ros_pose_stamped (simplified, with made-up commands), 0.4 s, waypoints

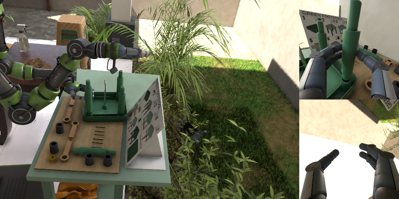R 700 -190 485, 93 31 -20, -36 84 -40, 49, tips 0 -34 146, 12 33 147, -12 33 147. L 488 16 147, 67 -74 0, -74 -67 0, 28, tips 0 23 144, 12 -22 146, -12 -22 146. Base. Camera 512 -1179 950, 20 81 -56, 98 -17 10
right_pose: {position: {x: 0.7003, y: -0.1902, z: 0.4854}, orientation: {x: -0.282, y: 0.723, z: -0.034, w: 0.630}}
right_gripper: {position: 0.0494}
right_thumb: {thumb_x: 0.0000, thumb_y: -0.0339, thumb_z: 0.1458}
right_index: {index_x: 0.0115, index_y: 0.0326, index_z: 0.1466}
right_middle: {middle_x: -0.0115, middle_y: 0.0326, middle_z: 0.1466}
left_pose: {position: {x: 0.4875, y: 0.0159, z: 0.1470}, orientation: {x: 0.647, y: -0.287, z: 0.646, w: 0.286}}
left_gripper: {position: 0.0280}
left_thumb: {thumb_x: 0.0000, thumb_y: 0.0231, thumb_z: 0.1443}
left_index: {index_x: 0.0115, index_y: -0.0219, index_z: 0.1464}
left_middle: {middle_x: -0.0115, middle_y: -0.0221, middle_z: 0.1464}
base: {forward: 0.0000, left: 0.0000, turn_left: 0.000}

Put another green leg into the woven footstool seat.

right_gripper: {position: 0.0498}
right_thumb: {thumb_x: 0.0000, thumb_y: -0.0342, thumb_z: 0.1458}
right_index: {index_x: 0.0115, index_y: 0.0329, index_z: 0.1467}
right_middle: {middle_x: -0.0115, middle_y: 0.0329, middle_z: 0.1467}
left_pose: {position: {x: 0.4874, y: 0.0173, z: 0.1245}, orientation: {x: 0.649, y: -0.284, z: 0.644, w: 0.288}}
left_gripper: {position: 0.0133}
left_thumb: {thumb_x: 0.0000, thumb_y: -0.0068, thumb_z: 0.1304}
left_index: {index_x: 0.0115, index_y: 0.0030, index_z: 0.1356}
left_middle: {middle_x: -0.0115, middle_y: 0.0014, middle_z: 0.1369}
base: {forward: 0.0000, left: 0.0001, turn_left: 0.000}
